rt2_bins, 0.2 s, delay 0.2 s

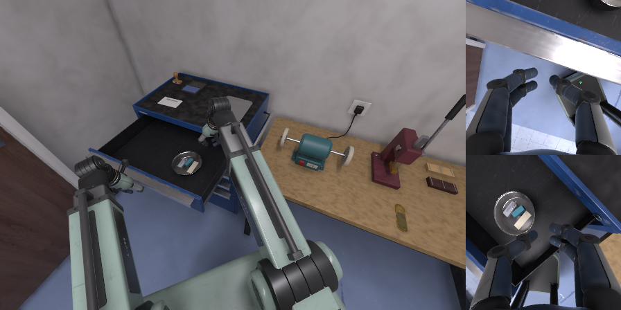R 612 -130 1004, 33 12 -93, 6 -99 -11, 18, tips 0 -18 146, 12 17 147, -12 17 147. L 543 218 914, 24 -14 -96, -50 -86 0, 18, tips 0 18 145, 12 -17 146, -12 -17 146. Camera 34 -26 1583, 62 -22 -75, -34 -94 0

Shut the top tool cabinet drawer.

0 128 128 128 128 128 128 220 128 128 128 128 128 128 128 128 128 134 121 128 129 130 130 218 128 128 128 128 128 128 128 128 128
